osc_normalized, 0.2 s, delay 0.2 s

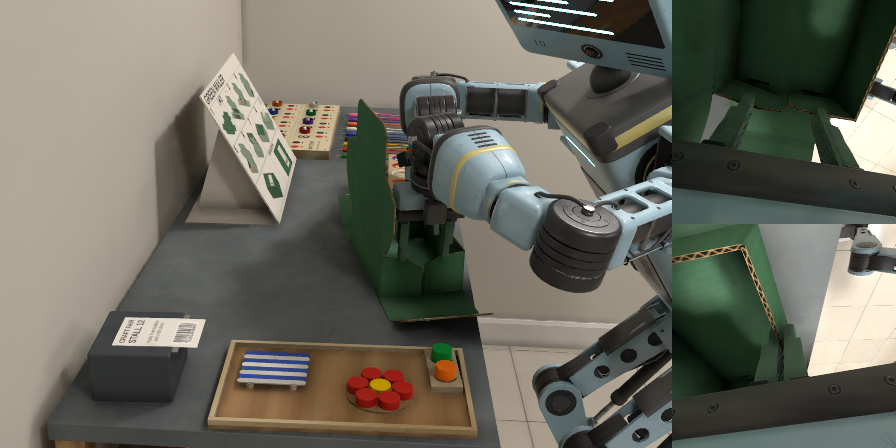R 429 20 61, -5 25 -97, -99 -15 2, 3. L 479 176 86, 2 -14 -99, -99 -15 0, 61. Base. Camera 673 1438 665, -4 -92 -39, -100 3 2

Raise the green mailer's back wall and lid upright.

[-0.009, -0.003, 0.050, 0.004, -0.003, 0.026, 0.22, -0.003, -0.003, -0.009, 0.005, -0.026, 0.001, -0.10, 0.000, 0.000, 0.000]
